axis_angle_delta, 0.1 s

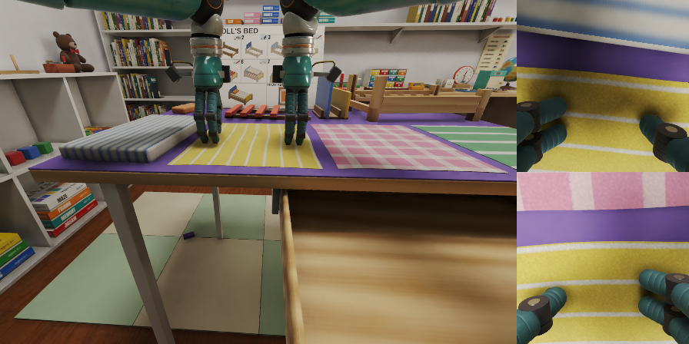R 644 -47 797, 0 -1 -100, -100 1 0, 55, tips 0 -37 145, 12 36 146, -12 35 146. L 647 127 797, 0 1 -100, 100 1 0, 56, tips 0 37 146, 12 -36 146, -12 -36 146. Base. Head 3 26. Camera 184 5 922, 90 5 -43, 5 -100 0

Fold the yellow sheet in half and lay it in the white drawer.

right position: 0.0 0.0 -0.4; rotation: -0.05 1.00 0.00 0.5; gripper: 5.0; thumb: 0.0 0.5 0.0; index: 0.0 -0.5 0.0; middle: 0.0 -0.4 0.0
left position: 0.0 0.0 -0.4; gripper: 5.0; thumb: 0.0 -0.5 0.0; index: 0.0 0.5 0.1; middle: 0.0 0.5 0.1
head: -0.2 0.0
